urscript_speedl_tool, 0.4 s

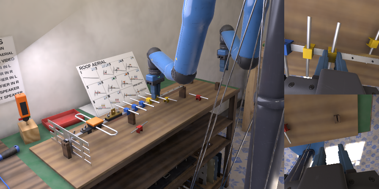R 471 496 1547, 0 100 -1, 70 1 72, 31. L 49 559 1331, 0 100 0, 70 0 72, 19. Base. Camera 666, -2 38 92, 100 4 0

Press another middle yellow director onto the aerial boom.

speedl(in_tool([0.000, 0.000, 0.000, 0.00, 0.00, 0.00]), a=5) # right
rq_move(157) # right
speedl(in_tool([0.000, 0.000, 0.000, 0.00, 0.00, 0.00]), a=5) # left
rq_move(154) # left
set_base([0.000, 0.000, 0.000])
